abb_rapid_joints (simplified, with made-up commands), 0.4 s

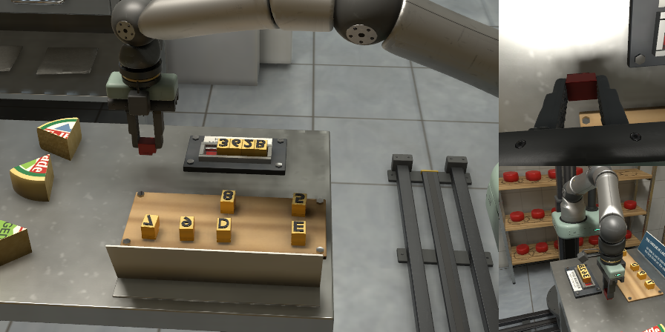R joints -8 60 -30 53 27 73 73, 729 -57 925, 0 0 -100, -100 0 0, 29. Torso joints 503. Camera 470 1041 1683, 6 -80 -59, -100 -7 -1
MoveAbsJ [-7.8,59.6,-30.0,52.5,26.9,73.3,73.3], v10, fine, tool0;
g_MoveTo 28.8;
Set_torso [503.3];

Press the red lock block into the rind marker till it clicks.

MoveAbsJ [-7.9,58.2,-29.6,54.2,26.2,73.0,69.7], v20, fine, tool0;
g_MoveTo 20.3;
